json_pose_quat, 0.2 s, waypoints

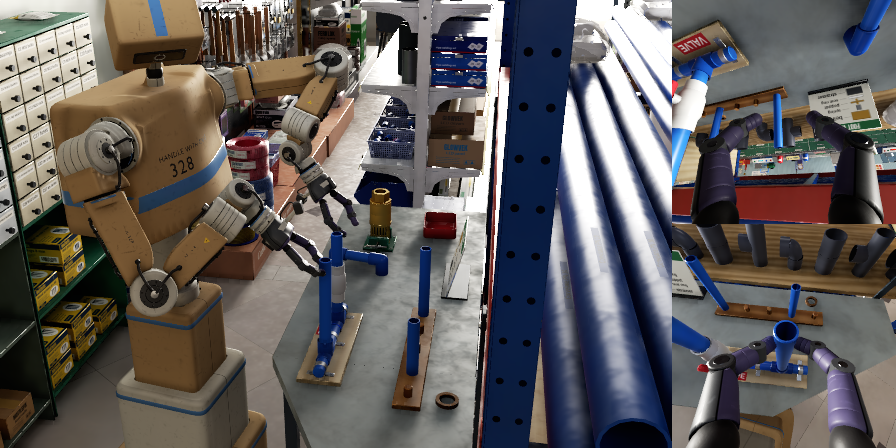R 426 -76 1110, 74 16 -65, 22 -98 0, 18, tips 0 -16 144, 0 18 146. L 381 241 1064, 61 -5 -79, 13 99 3, 52, tips 0 35 146, 0 -34 146. Base. Camera 971 -1504 1899, -31 86 -41, 94 33 -1
{"right": {"position": [0.426, -0.076, 1.110], "rotation": [0.045, -0.903, -0.099, -0.416], "gripper": 0.018, "thumb": [0.000, -0.016, 0.144], "index": [0.000, 0.018, 0.146]}, "left": {"position": [0.381, 0.241, 1.064], "rotation": [0.321, 0.064, 0.945, -0.007], "gripper": 0.052, "thumb": [0.000, 0.035, 0.146], "index": [0.000, -0.034, 0.146]}, "base": [0.000, 0.000, 0.000]}

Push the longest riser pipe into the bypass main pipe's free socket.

{"right": {"position": [0.426, -0.077, 1.109], "rotation": [0.044, -0.905, -0.099, -0.412], "gripper": 0.007, "thumb": [0.000, -0.017, 0.144], "index": [0.000, 0.019, 0.146]}, "left": {"position": [0.382, 0.241, 1.064]}}
